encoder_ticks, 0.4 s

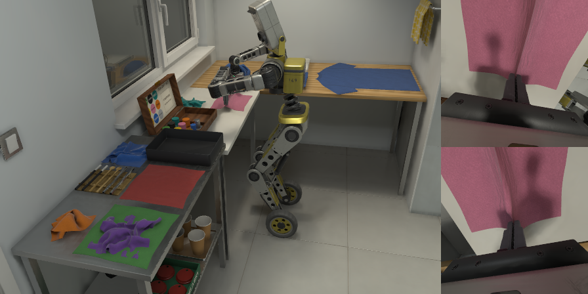R joints 81 73 -92 120 82 -82 -41, 359 -305 42, 0 0 -100, 100 -3 0, 2. L joints 75 4 -86 93 75 -94 -3, 367 -63 41, 0 1 -100, -100 3 0, 2. Torso joints 357. Base. Camera -242 2148 959, 25 -84 -48, -96 -26 -5
2968,2882,1000,3417,2984,1114,1582,2,2904,2093,1070,3108,2906,978,2010,2,357,0,0,2048

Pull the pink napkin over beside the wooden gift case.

2999,2898,1030,3440,3026,1063,1584,0,2930,2091,1100,3133,2937,942,2032,0,357,0,0,2048
